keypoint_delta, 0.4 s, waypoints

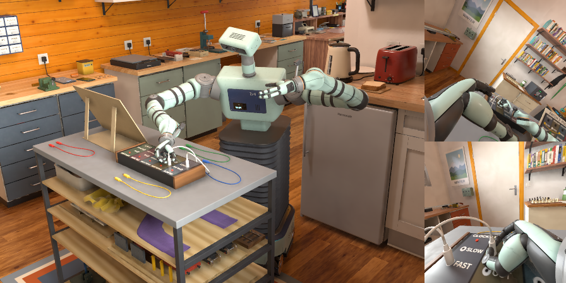R -189 691 1607, 44 59 -68, -77 -15 -62, 3, tips 19 27 90, 15 48 92, 5 38 53. L 188 447 1738, -91 17 38, 36 -13 92, 81, tips 13 10 103, 18 -89 104, 3 -89 105. Base. Camera 748, -1 35 94, 100 4 0

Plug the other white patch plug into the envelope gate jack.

R482468528505505508492503497t498493500i499509500m500499504 L501500500 B500500500
